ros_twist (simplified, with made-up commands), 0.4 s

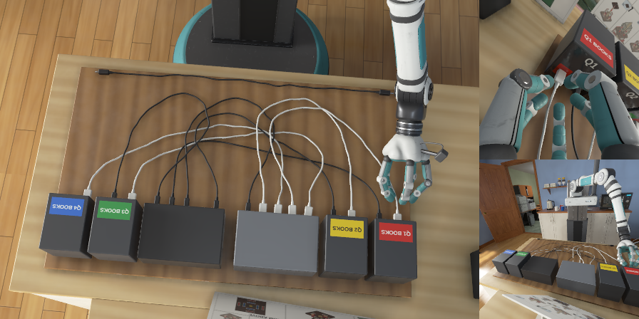R 698 389 83, 87 0 -50, -15 -95 -27, 34, tips 0 -25 146, 23 -8 146, 14 20 146, -15 20 147, -24 -8 146. Base. Camera 1075 31 1412, -31 -2 -95, -7 100 0

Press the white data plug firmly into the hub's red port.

twist: {linear: {x: -0.035, y: -0.068, z: 0.054}, angular: {x: 0.00, y: 0.01, z: 0.00}}
gripper: {position: 0.034}
thumb: {thumb_x: 0.000, thumb_y: 0.000, thumb_z: 0.000}
index: {index_x: 0.000, index_y: 0.000, index_z: 0.000}
middle: {middle_x: 0.000, middle_y: 0.000, middle_z: 0.000}
ring: {ring_x: 0.000, ring_y: 0.000, ring_z: 0.000}
little: {little_x: 0.000, little_y: 0.000, little_z: 0.000}
cmd_vel: {linear: {x: 0.000, y: 0.000}, angular: {z: 0.000}}
